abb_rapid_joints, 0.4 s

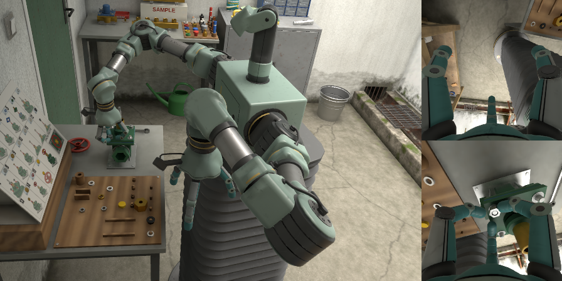R joints 103 55 -123 110 -114 87 -8, 429 -334 112, -10 -7 -99, -81 -57 12, 28, tips 0 -20 132, 26 4 134, -17 10 132. L joints 120 68 -81 137 -104 134 -35, 281 298 365, 0 0 -100, 50 -87 0, 142, tips 0 82 147, 71 -41 147, -71 -41 147. Torso joints 409. Base. Camera 487 890 967, -29 -77 -57, -95 29 9
T_ROB_R: MoveAbsJ [102.7,55.2,-122.8,110.0,-114.2,86.9,-8.1], vmax, fine, tool0;
T_ROB_R: g_MoveTo 27.7;
T_ROB_R: Set_thumb [0.0,-20.0,132.4];
T_ROB_R: Set_index [25.8,4.4,134.0];
T_ROB_R: Set_middle [-16.5,9.9,132.1];
T_ROB_L: MoveAbsJ [119.8,68.2,-80.8,136.9,-104.3,134.1,-35.4], vmax, fine, tool0;
T_ROB_L: g_MoveTo 142.1;
T_ROB_L: Set_thumb [0.0,82.0,146.6];
T_ROB_L: Set_index [71.1,-41.0,146.5];
T_ROB_L: Set_middle [-71.1,-41.0,146.5];
Set_torso [409.3];
Set_base [0.0,0.0,0.0];

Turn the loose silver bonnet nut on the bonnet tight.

T_ROB_R: MoveAbsJ [101.8,54.0,-122.5,101.7,-111.4,86.9,-15.3], vmax, fine, tool0;
T_ROB_R: g_MoveTo 22.4;
T_ROB_R: Set_thumb [0.0,-17.6,132.1];
T_ROB_R: Set_index [15.8,10.7,132.3];
T_ROB_R: Set_middle [-16.4,9.9,132.7];
T_ROB_L: MoveAbsJ [119.7,68.0,-81.0,136.5,-104.6,134.0,-35.5], vmax, fine, tool0;
Set_base [-0.6,0.4,0.0];
